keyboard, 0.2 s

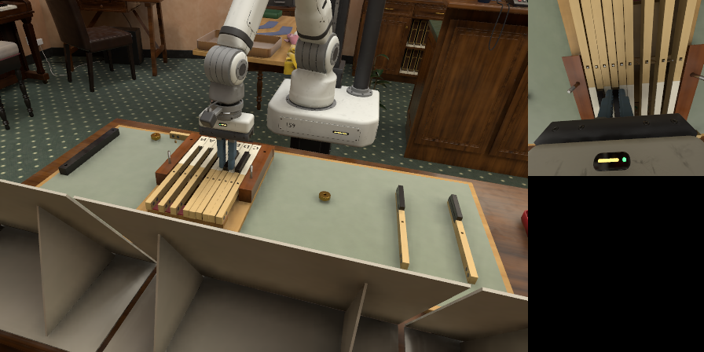R -65 457 740, 0 100 -1, -97 0 24, 10. Base. Camera 529, 2 55 83, 100 -4 0

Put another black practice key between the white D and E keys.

> f1 x10
